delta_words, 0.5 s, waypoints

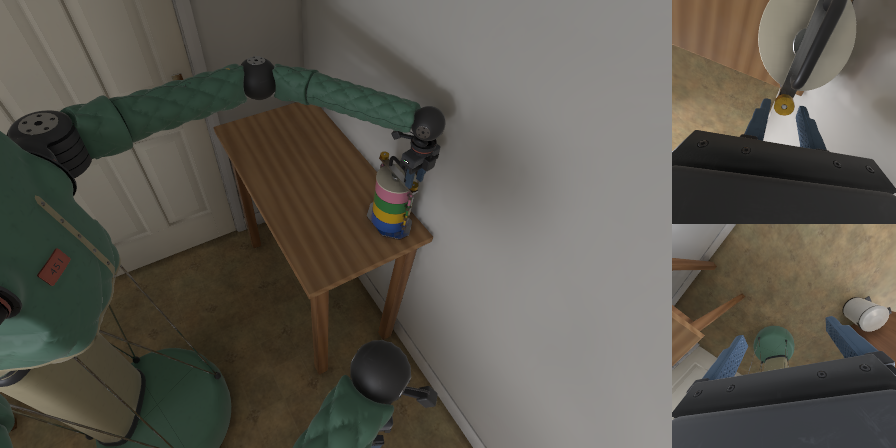R 76 804 204, 0 100 0, 6 0 -100, 110. L 252 859 865, 0 100 0, 78 0 62, 37. Base. Camera 1129, 1 78 63, 100 -2 0

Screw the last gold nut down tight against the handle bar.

R right 1 tipaway 0 L down 18 ccw 13 B500500500
